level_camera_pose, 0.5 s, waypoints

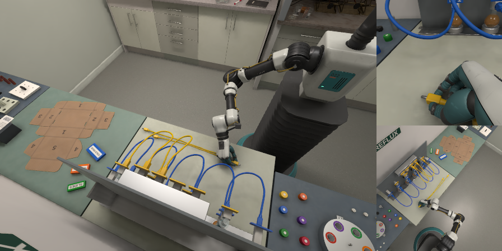R 210 843 348, 57 75 -33, -45 -5 -89, 2, tips 16 35 124, 16 60 125, 7 43 72, -10 40 64, -21 39 58. Base. Camera 1679, -3 82 57, 100 4 0
R553711337557575467455495411002t500500500i500500500m500500500r500500500l500500500 B500500500

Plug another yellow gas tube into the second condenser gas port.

R552690334553576463450493414000t500511496i502487496m500500494r500500494l500501496
